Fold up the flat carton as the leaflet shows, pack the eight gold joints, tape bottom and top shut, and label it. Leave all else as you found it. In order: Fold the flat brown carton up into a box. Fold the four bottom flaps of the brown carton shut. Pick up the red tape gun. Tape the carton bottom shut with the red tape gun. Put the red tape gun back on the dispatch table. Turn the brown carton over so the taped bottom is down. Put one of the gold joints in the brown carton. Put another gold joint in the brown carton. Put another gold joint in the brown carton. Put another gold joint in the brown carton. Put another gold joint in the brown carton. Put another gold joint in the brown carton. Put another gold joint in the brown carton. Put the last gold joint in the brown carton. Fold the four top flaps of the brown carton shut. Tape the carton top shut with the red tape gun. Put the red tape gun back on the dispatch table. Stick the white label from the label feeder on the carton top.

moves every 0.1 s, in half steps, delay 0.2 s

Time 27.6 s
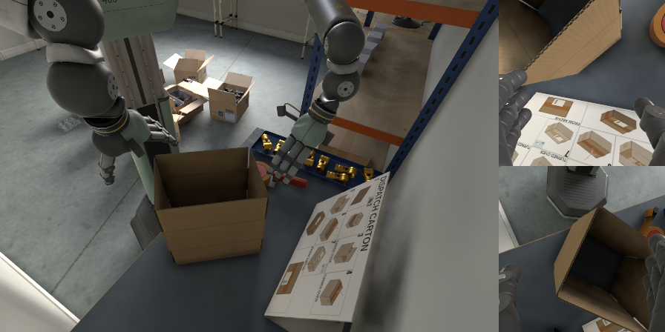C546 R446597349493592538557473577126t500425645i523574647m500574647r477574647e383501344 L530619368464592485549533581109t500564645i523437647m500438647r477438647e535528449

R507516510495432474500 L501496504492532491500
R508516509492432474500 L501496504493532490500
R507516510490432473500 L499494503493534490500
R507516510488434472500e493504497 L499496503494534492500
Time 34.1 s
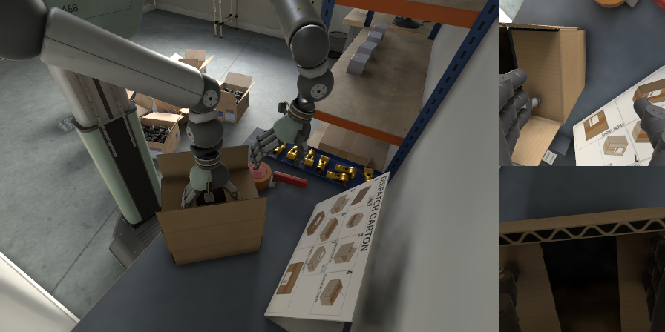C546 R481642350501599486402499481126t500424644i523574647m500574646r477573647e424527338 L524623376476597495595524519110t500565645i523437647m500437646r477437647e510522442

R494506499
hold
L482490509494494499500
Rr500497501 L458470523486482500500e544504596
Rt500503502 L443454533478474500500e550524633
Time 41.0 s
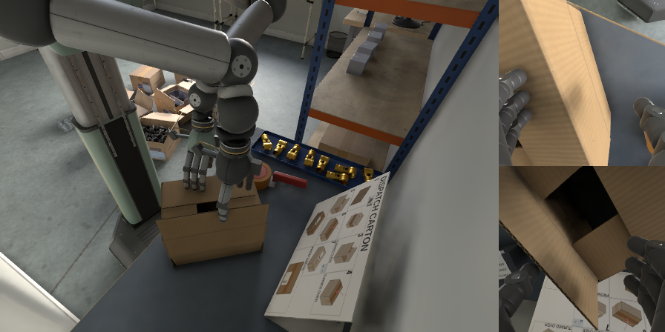C546 R494623345496600494531507595090t500445645i523553646m500553647r477553647e428525343 L470645381495596473518528594109t500564645i523437647m500438646r477438647e513549458

R489506538506500498500 Li500504501m500503501
R488510537506500498500
R488516537506500498500t500503501
R488522537508500497500
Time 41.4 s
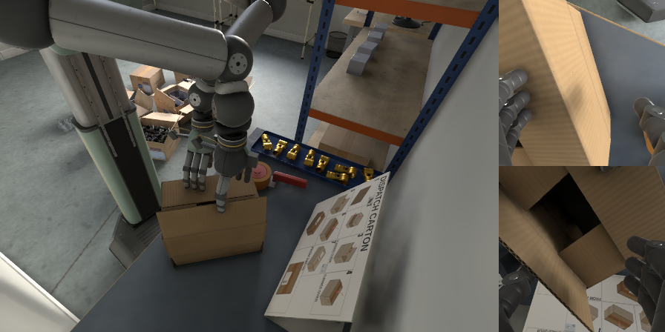C546 R493624352498600497531504595093t500442644i523553646m500553647r477553647e427525341 L470645381495596473519528594109t500564645i523438647m500438646r477438647e513549458

R489532531508500497500t500506501 Lm500502501r500502501
R493540522509500499500t500508501
R494544513509500499500t500509501 Li500503500
R497546502508500497500t500509501 Lm500501501r500501501
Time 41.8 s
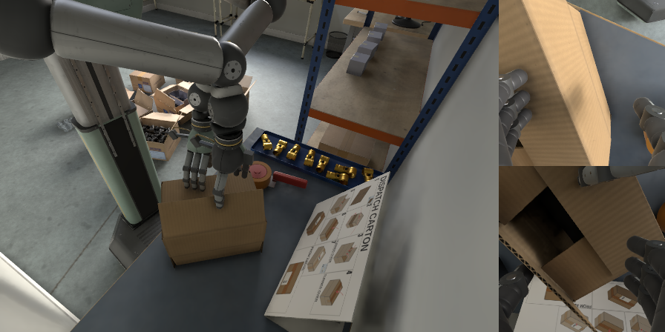C546 R491631358499600501531499595093t500442644i523553646m500553647r477553647e426529341 L470645382495596473519528594109t500564645i523438647m500438647r477438647e513549458

R498542494t500508501
R499536491t500507501 Li500503501
R500532493
R499530496502500499500t500504501
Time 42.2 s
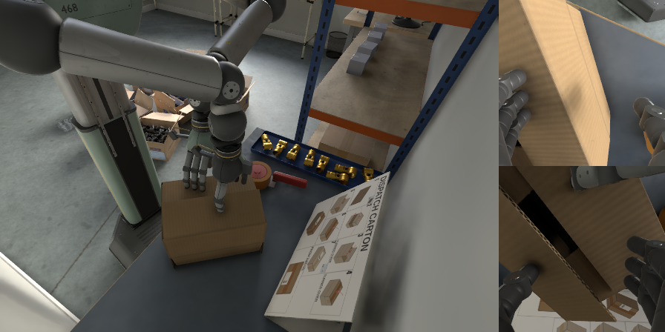C546 R491637358499600503532498595088t500447645i523553646m500553647r477553647e426534341 L470645381495596473518528594111t500564645i523436646m500436647r477436647e513549458

R499524498t500502501 Lm500504501
Rt500501501 Lr500504501
Rt500500501 Li500505502m500505501
Rt500499501 Lr500505501
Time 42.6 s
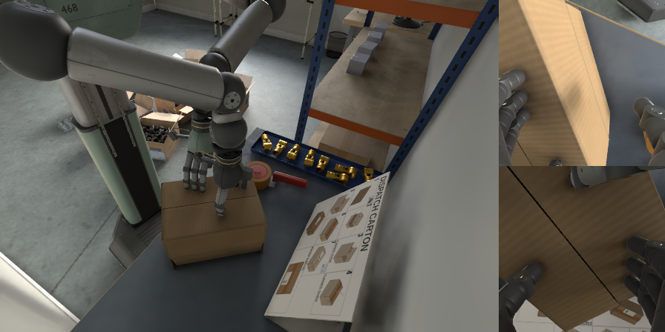C546 R492640357499600502532498595086t500449645i523553646m500553647r477553647e427536342 L470645381495596473518527595111t500564645i523435646m500435646r477435647e513549457

Li500506502
Rt500498500 L497500507t500497500i500506501m500505500r500504500
Rr500501500 L497480507t500494500i500509500m500507500r500507500
Rt500497500 L498452504t500491500i500511500m500510500r500509500
L498428501t500491500i500511500m500510500r500510500
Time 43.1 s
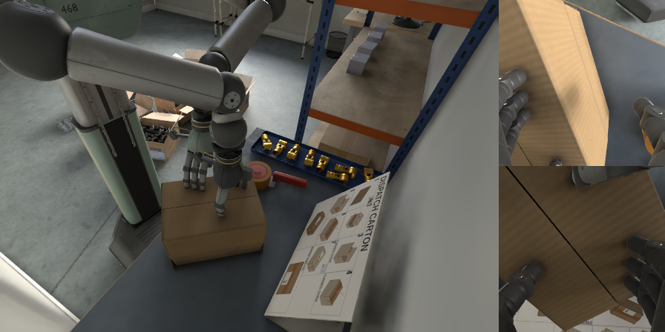C546 R492640357499600502532498595087t500448645i523553646m500553647r477552646e427536342 L470643382495597475518526595105t500562645i523440647m500440646r477439647e513548457

L517424511501500494500t500493500i500511500m500511500r500511500e511450505
Rt500497500r500503500 L548442528501500487500t500494500i500511500m500511500r500511500e517448525
L571464542501500480500t500494500i500511500m500511500r500511500
Rr500504500 L580492548503502472500t500493500i500511500m500511500r500511500
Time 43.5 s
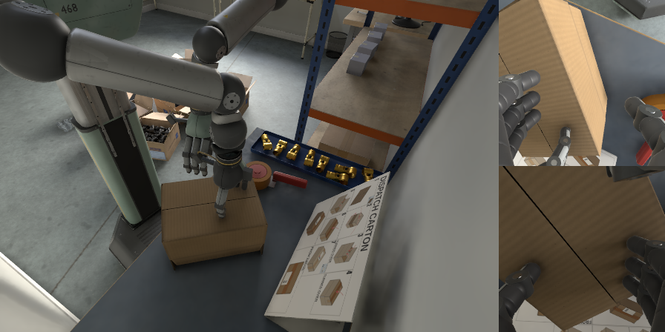C546 R492640357500600503532498595088t500447645i523553646m500553647r477551646e427536342 L477628386502597475520524595082t500553645i523455647m500454646r477453647e516538459

Rt500497500 L580514548503504469500t500492500i500510500m500512500r500512500
L575530548505504471500t500491500i500505500m500505500r500505500
Rr500504500 L571544546505502475500t500490500i500504500m500505500r500505500e503512529
Rr500504500 L569554543504502478500t500491500r500503500e503514529
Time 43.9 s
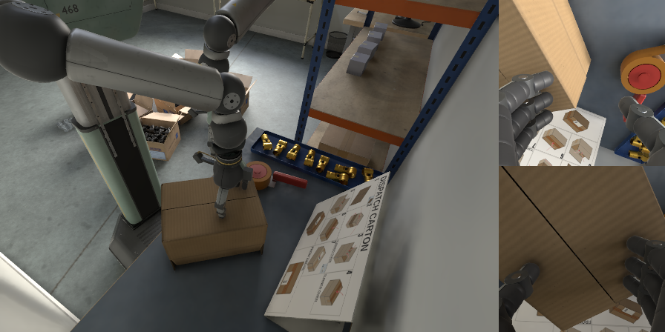C546 R492640357500600503532497595089t500446645i523553646m500553647r477552646e427536342 L493631396520595477526517595064t500546645i523465647m500464646r477464647e518536468

Rt500497500r500504500 L568560541507502481500t500500499i500501500m500501500r500501500e501526531
L566562538506502484500t500492498i500505499m500506499r500506499e499530532
Rr500504500 L564564535506504487500t500498500i500501500m500501500r500501500e499526532
L564566535506504491500t500495500e497524528
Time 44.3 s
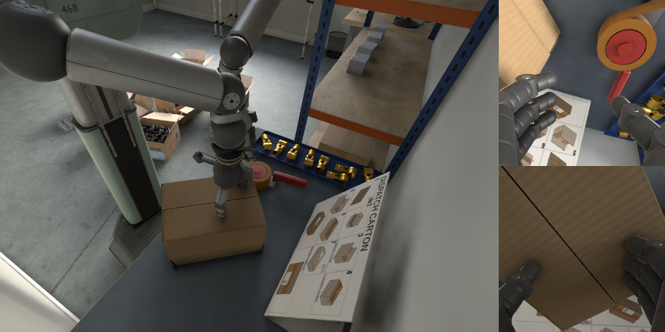C546 R492640357500600503532497595089t500446645i523553646m500553647r477553646e427536342 L509644405533593482530508595055t500539645i523467647m500467646r477467646e518541475

L564568532506502494500t500493500i500502500m500502500r500502500e497522521
L568568530506502494500t500498500i500499500m500499500r500499500
L569562524506502498500
L573562523505502504500
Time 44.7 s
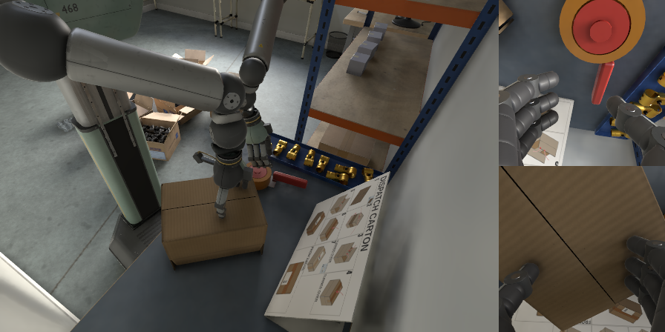C546 R492640357500600503532497595090t500445645i523553646m500553647r477554647e427536342 L524659413538591485532502595047t500533645i523469646m500469646r477468646e518546480

L559546516
Rr500502500 L527520508499500503500
Rm500501500
L496496498500500500500
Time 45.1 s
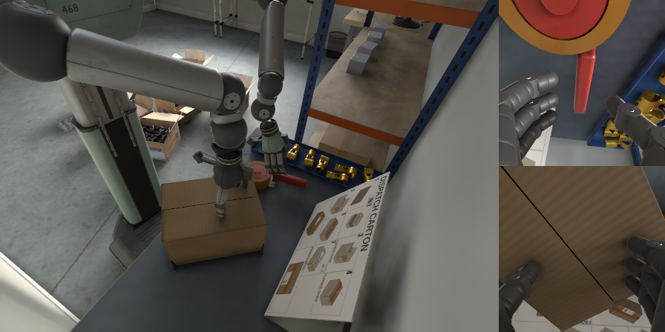C546 R492640357500600503532497595090t500445645i523553646m500553647r477554647e427536342 L536669417535593487533501595049t500534645i523467646m500468646r477467646e517549481

hold
L498512501t500497500i500503500m500503500r500503500
L499540506500502500500t500496500i500505500m500504500r500505500e494518484
Rr500501500 L497558507t500496500m500504500
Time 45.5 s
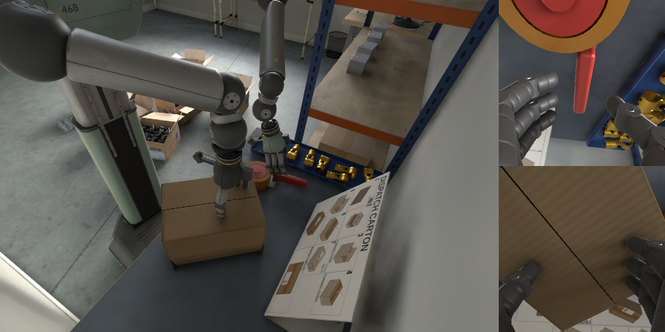C546 R492640357500600503532497595090t500445645i523553646m500553647r477554646e427536342 L536669417535593487533500594049t500534645i523468646m500468646r477468646e517550481

L498556501t500496500i500505500m500504500r500505500
L497546499t500495500i500505500m500504500r500505500
L496532498i500505500m500504500r500505500
Rt500498500 L496518501t500496500i500505500m500504500r500505500
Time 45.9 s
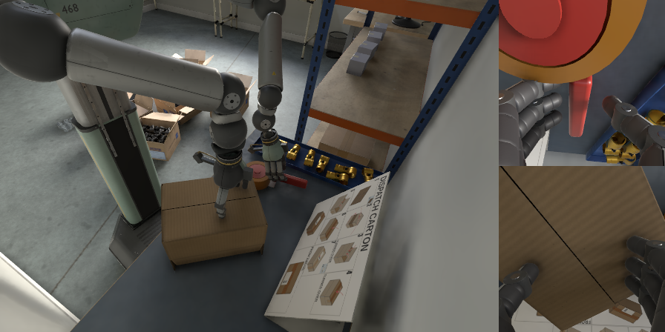C546 R492640357500600503532497595090t500445645i523553646m500553647r477554646e427536342 L536682417535593487533501594039t500529645i523473646m500473646r477474646e515557477

Rr500500501 Lt500496500i500505500m500504500r500505500
Lt500496500i500505500m500504500r500505500
Lt500496500i500505500m500504500r500505500
Rt500499500 Lt500496500i500505500m500504500r500505500
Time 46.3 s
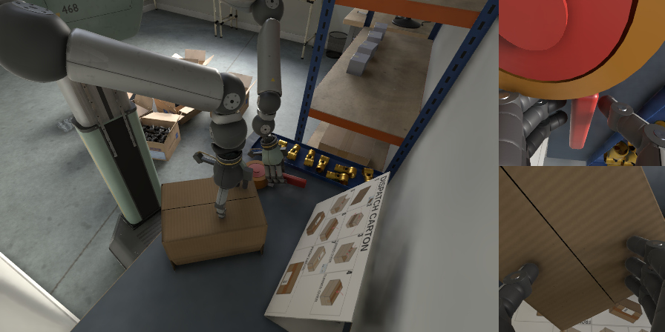C546 R492640357500600503532497595091t500445645i523553646m500553647r477554647e427536342 L536684417535593487533501594030t500525645i523478647m500478646r477479646e514558477

Lt500496500i500505500m500504500r500505500
Lt500496500i500505500m500504500r500505500
Lt500501500i500505500m500504500r500500501
Li500505500m500504500r500499500
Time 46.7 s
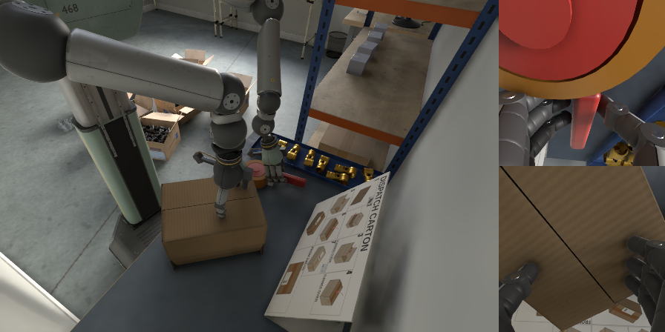C546 R492640357500600503532497595091t500445645i523553646m500553647r477554647e427536342 L536684418535593487533501594021t500521645i523484647m500483646r477484647e514558477

L499498498i500506500m500504501
Rr500499500 Li500500499m500504500
Rt500500501 Li500499499m500505500
Lt500494499i500504499m500503499r500503499
Lt500482493i500512496m500509496r500510496
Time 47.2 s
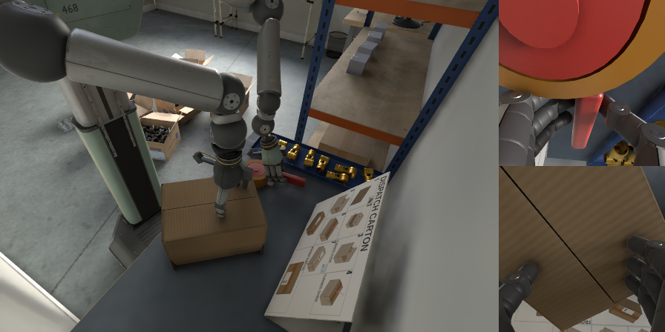C546 R492640357500600503532497595091t500445645i523553646m500553647r477553647e427536342 L536684418535593487534501594020t500524645i523486647m500486647r477483647e514558476

Lt500476490i500514495m500512495r500513495
L499498498t500475489i500514495m500513494
Rr500499499 Lt500477490i500513495
Lt500478490i500512495m500512495
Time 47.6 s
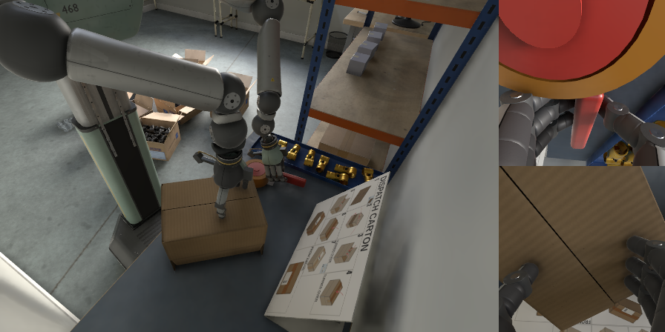C546 R492640357500600503532497595091t500445645i523553646m500553647r477553647e427536342 L536684418535593487534501594016t500521644i523488646m500487646r477486646e514558476

Rt500501500r500499500
hold
Rm500499500
Lt500475489i500514495m500513495r500511496
Lt500472486i500516493m500515493r500513495
Rt500501500r500499501 Lt500469484i500517492m500517492r500515494
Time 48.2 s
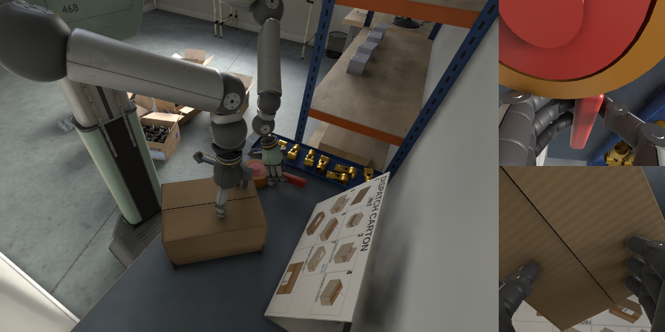C546 R492640357500600503532497595091t500445645i523553646m500553646r477553646e427536342 L536684417535593487534501594016t500521644i523489646m500488646r477486646e514558476

Lt500472486i500516493m500515493r500513495
Rm500499501 Lt500471486m500516493r500514495
Lt500470484i500517492r500515494
Rt500501500 Lt500475488i500514494m500514494r500512496
L498496501499500498500t500474488i500515494r500512495
L496484505489500498500t500471485i500516492m500516493r500514494
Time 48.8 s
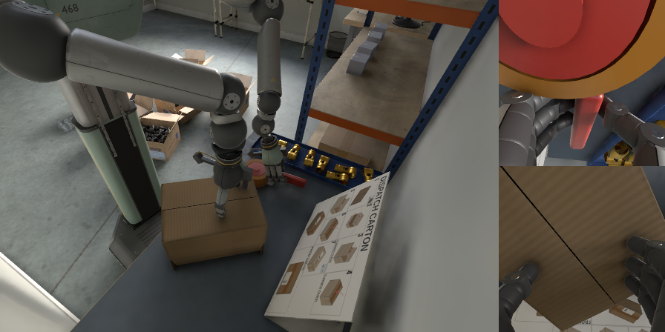C546 R492640357500600503532497595090t500445645i523553646m500553647r477553647e427536341 L536684417535593487534501594016t500521644i523489646m500488646r477486646e514558476

L494470509478500496500t500476489i500514494m500513494r500511495
Rt500501501m500500499 L494460516468500495500t500477490i500513494e504486589
Rr500498500 L493452522461500492500t500475488i500516493m500515493r500514494e495488609
L492446527456500491500t500472487i500518492m500517493r500516494e483498615
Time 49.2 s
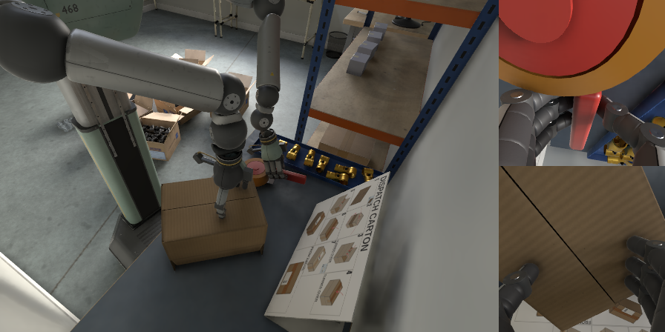C546 R492640357500600503532497595090t500445645i523553646m500553647r477554647e427536342 L536679419538589473534513593016t500520644i523488647m500487647r477485646e515555489

L491444530454500492500t500471486m500518492e475500610
Rm500500501 L490444535454500492500i500519491r500517493
Rt500502501 L489444538453500490500
Rt500503501 L490442540456500491500e465506574
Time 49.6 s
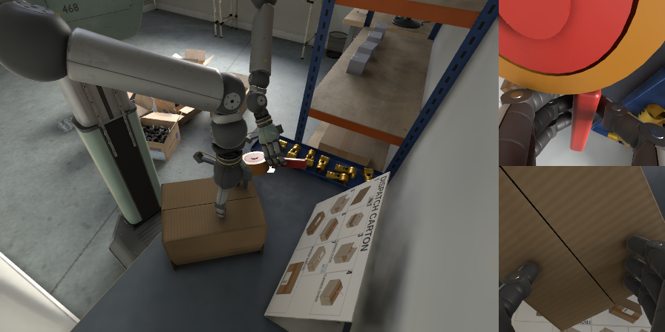C546 R492640357500600503532497595091t500444645i523553646m500553646r477553646e427536342 L534667425544573447536540585016t500520644i523488647m500487647r477485646e510554512

L487436535457502493500e469502561
Rr500498501 L463432503463514503500
Rt500502500m500499500 L439436466470526513500
L427438448471530517500
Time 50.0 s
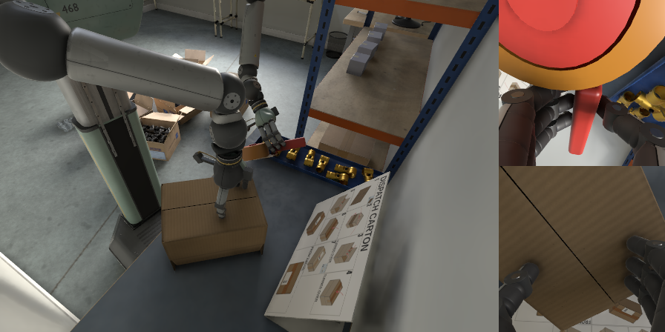C546 R492640357500600503532497595091t500445645i523553646m500554647r477553646e427536342 L530654431543552426541561567016t500521644i523489647m500487647r477486646e504554525

L422444448471532517500
Rt500502500 L419450450469530515500
L416454453467528515500e506518479
L411458453464526512500
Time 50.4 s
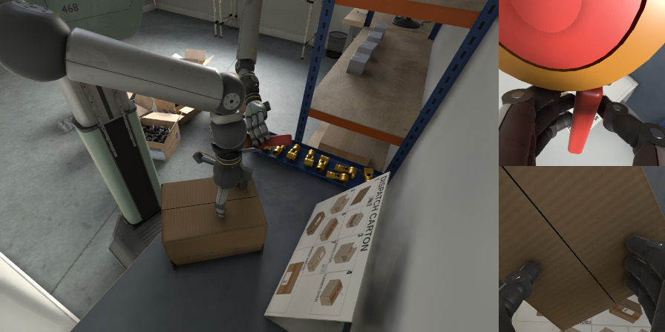C546 R492640357500600503532497595090t500446645i523553646m500553647r477554647e427536342 L513642419520537409547578541016t500521644i523489646m500487647r477486646e503553527

L411460453465522509500
Rr500497500 L407466454467518508500
L406468452466514503500
Rr500496500 L404472453468510499500e488568446
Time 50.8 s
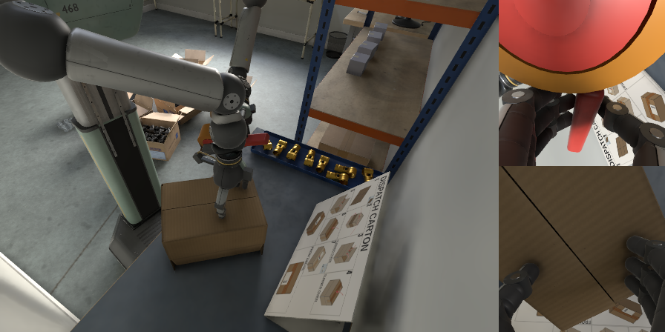C546 R492640357500600503532497595090t500446645i523553646m500553647r477554647e427536342 L494633409502512401546588511016t500521644i523490646m500488646r477486646e504561520

L402476454469506497500e483570442
L400478454470502491500e471576442
Rt500502501 L399482452474498486500e462578443
L400482451476494482500
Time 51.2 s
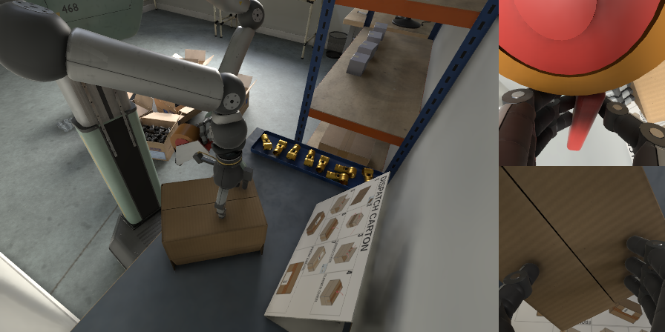C546 R492640357500600503532497595090t500445645i523553646m500553647r477553646e427536342 L473627399496488401551585488016t500521644i523490646m500488646r477486646e499577508

L402484450480490480500e443574454
L404486449485488474500e439568454
L403488447488484467500t500470485i500516493m500516493r500516494e434562455
Rm500501500r500497501 L408488444491482461500e431556454
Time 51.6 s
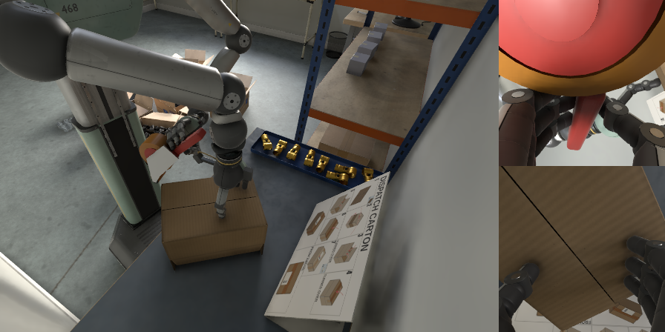C546 R492640357500600503532497595090t500445645i523553646m500553647r477553646e427536342 L451624387499473404566572479016t500521644i523490646m500488646r477486646e488593497

L406488442492480455500e435550445
L414488442497480452500e442540442
L425490444500480452500e444530455
L435490445501480451500e448522458
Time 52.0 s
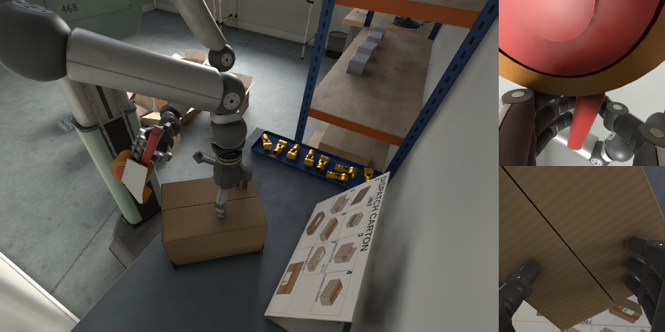C546 R492640357500600503532497595090t500446645i523553646m500553647r477553647e427536342 L431622375503467406589544487016t500521644i523490646m500488646r477486646e473604485

Rt500501500m500499500 L439490447503480450500
L444486448505482449500
L447488446506484448500
L454486444506484448500
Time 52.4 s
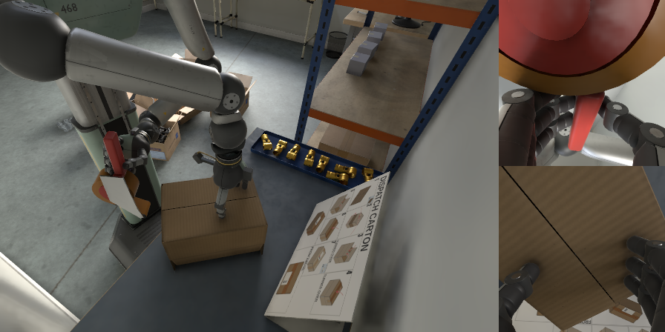C546 R492640357500600503532497595089t500446645i523553646m500553647r477553647e427536342 L418620363504468406600507502016t500521644i523490646m500488646r477486646e463608474

L458486444506484448500
L460484443506486448500e482494440
Rt500500501r500497500 L462482443508486447500e485490438
L466480441508486447500i500518491r500515494e488486438
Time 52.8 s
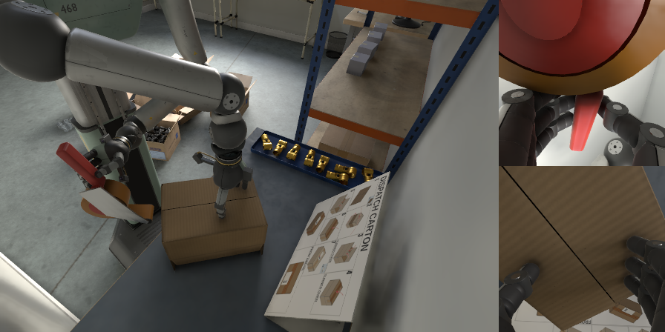C546 R492640357500600503532497595089t500446645i523553646m500553647r477553647e427536342 L408617348503472404592463514016t500521644i523489646m500488646r477486646e457608462

L471482442508488451500
L483488463506494470500
hold
Rm500501500 L499496503501500497500
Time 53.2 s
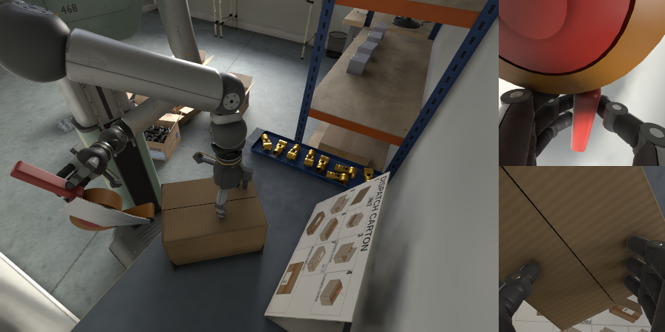C546 R492640357500600503532497595089t500445645i523553646m500553647r477553646e427536342 L403614338502476403577438517016t500520644i523488647m500487647r477486646e455606451

L498496504
Rt500501500 Li500520490m500518492
hold
L500498500499500498500
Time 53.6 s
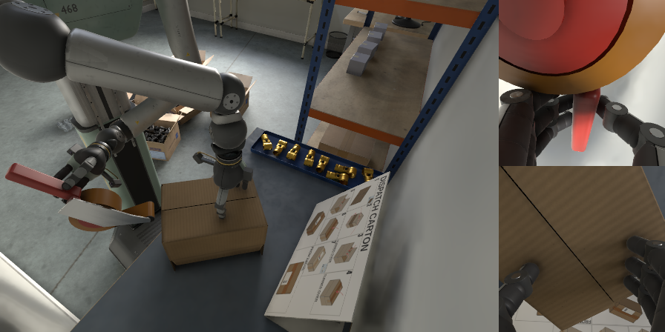C546 R492640357500600503532497595090t500445645i523553646m500553647r477553646e427536342 L403614338502476403576438517016t500520644i523488646m500487647r477486646e455606451

Rr500498501 L506500501499500496500
R496512501 L517506503500502493500
L529512507501502490500
L540518510
